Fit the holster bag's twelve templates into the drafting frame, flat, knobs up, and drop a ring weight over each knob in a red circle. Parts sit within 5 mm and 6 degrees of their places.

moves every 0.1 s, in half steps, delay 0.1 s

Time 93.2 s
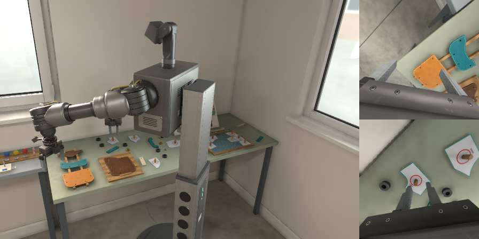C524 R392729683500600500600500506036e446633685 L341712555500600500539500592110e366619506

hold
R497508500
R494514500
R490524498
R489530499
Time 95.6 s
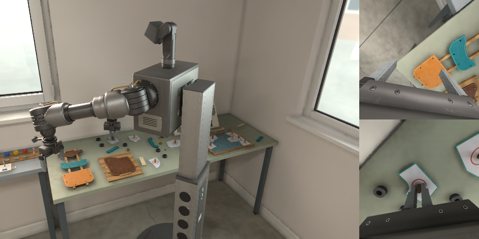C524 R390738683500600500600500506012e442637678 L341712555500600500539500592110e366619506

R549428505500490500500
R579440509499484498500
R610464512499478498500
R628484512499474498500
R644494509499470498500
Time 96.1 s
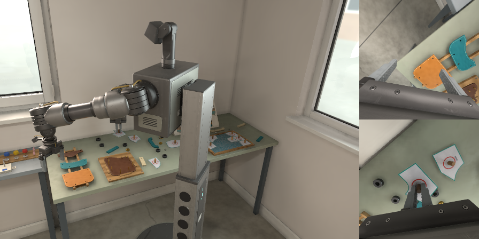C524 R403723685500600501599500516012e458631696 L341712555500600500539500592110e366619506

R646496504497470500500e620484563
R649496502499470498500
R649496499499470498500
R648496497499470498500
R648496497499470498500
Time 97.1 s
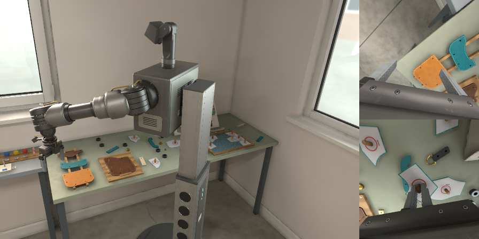C524 R475721685500600501579499562012e517620716 L341712555500600500539500592110e366619506

R646498502498470501500
R644500506500470500500
R644500509500470500500
R642502513500470500500
R643502517498470501500
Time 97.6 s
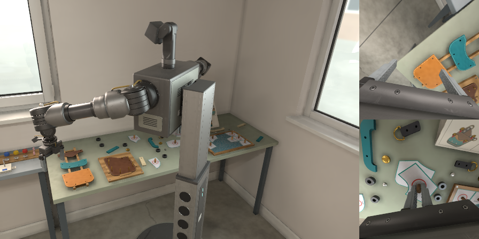C524 R510721686500600500561500579012e542603713 L341711555500600500539500592110e366619506

R641504524500470500500
R641506530500470500500e526462488
R639506537501470502500e522476489
R636506542501470502500
R635504548500470500500
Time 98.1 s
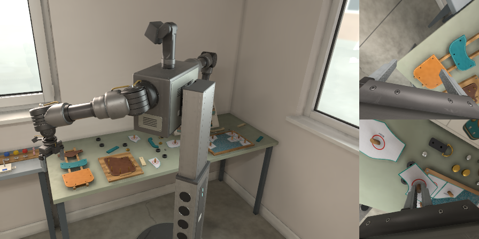C524 R545722692500600500539500592012e551591710 L341712555500600500539500592110e366619505

R633506555500470500500
R627504563500472500500
R621506568500472500500
R611514568502476499500
R596526563502480499500e499588493
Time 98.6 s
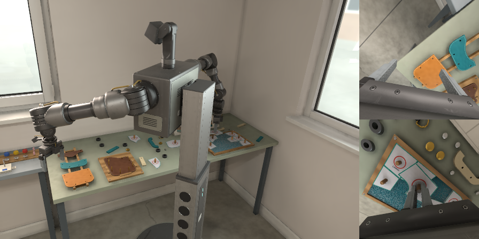C524 R578723706500600500515500599012e550597710 L341712555500600500539500592110e366619505

R567544548502484499500e511588482
R547554534502490499500
R524546516
R508528506503500500500 L500500500
R500512500
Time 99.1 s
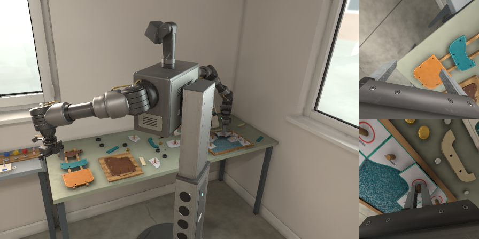C524 R593732717500600499502501600012e552617706 L341711555500600500539500592110e366619506

R500504500
L499500498
R500502500
hold
hold
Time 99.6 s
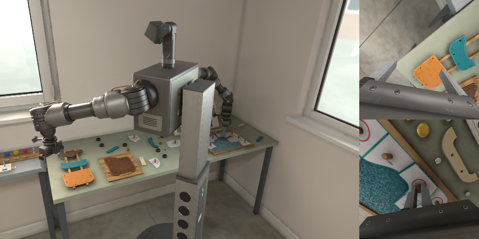C524 R593734717500600500503500600012e553618705 L341712555500600500539500592110e366619506

hold
R500502500
R500506500500498500500
R502510499
R502510499
R501506502
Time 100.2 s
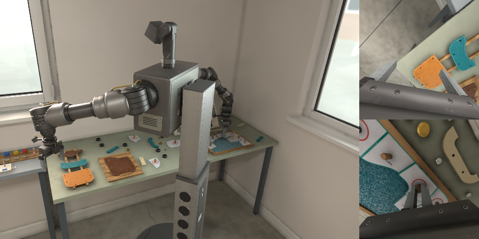C524 R593735717500600500502500600012e553620705 L341712555500600500539500592110e366619506

R501504504
hold
R501504502
hold
hold
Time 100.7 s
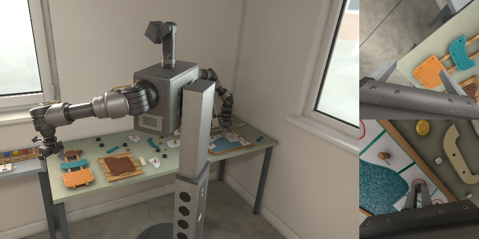C524 R594737717500600500502500600012e553621704 L341712555500600500539500592110e366619506

hold
R500500500500500500514
hold
hold
hold
hold
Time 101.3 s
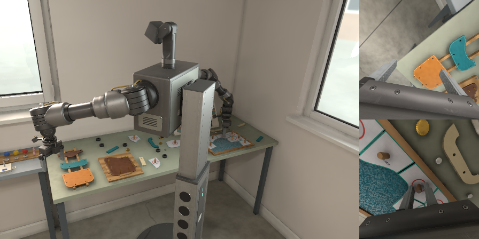C524 R594737718500600500502500600026e553622704 L341712555500600500539500592110e366619506

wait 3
R500490500
R499478498500500500510
R491456492
R477438483500498500500
R454436468500492497500
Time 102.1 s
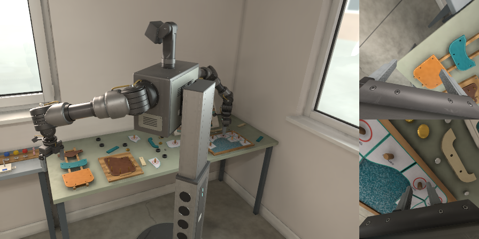C524 R593731717500600500502500600036e552617706 L341711555500600500539500592110e366619506

R432448451500488497500
R404468434500486497500
R388482430499484496500
R375490433499480496500
R373492443499480496500
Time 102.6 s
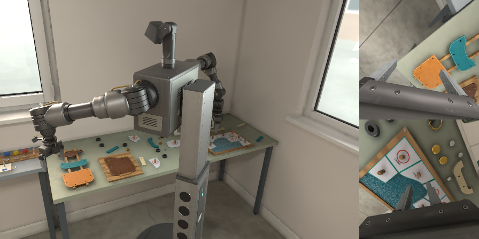C524 R572722703503600501491499600036e549595711 L341712555500600500539500592110e366619506

R365492452499478496500
R364492464499478496500
R364494479499478496500
R360496493500478494500
R359498510500476494500
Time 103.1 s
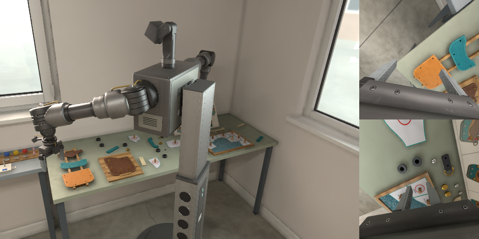C524 R539720694507600502472500596036e547590711 L341712555500600500539500592110e366619506

R364502522502476493500
R368504539502478493500
R374506552503478495500
R376508567503480495500
R381510576503480495500
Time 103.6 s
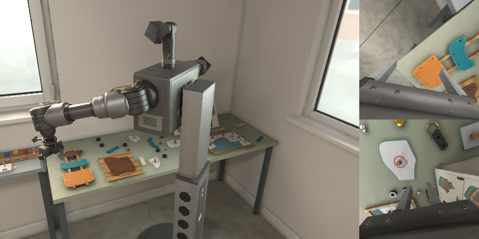C524 R506721703510599506454499589036e541604714 L341712555500600500539500592110e366619506

R388510585503480495500e426564508
R397508588503480495500
R407508588502482496500
R423512579502486496500
R447524561503490497500
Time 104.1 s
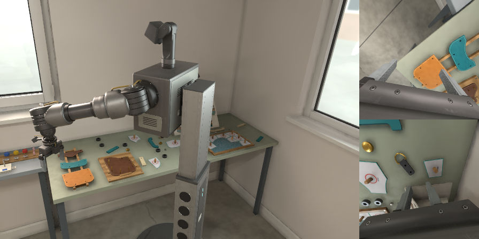C524 R480723723512599509441500580036e523619715 L341712555500600500539500592110e366619506

R467532541
R486530520503496500500 L502500499
R497520508
R501510502
hold
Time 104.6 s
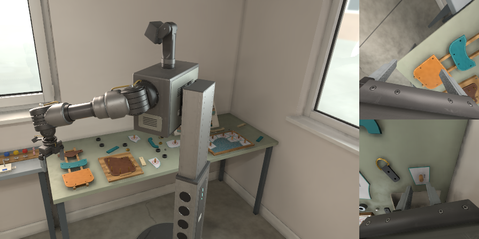C524 R474729731513599511437500578036e514626714 L341712555500600500539500592110e366619505

hold
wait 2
R498506501
R495512504
R492522506
R491530508
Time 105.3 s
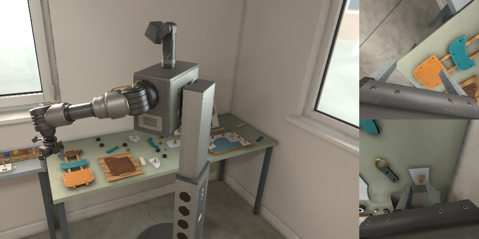C524 R473730731513599511437499578036e513627714 L341712555500600500539500592110e366619505

R493536504
R495534504
R498526501
R500516500500500500500
R500508497
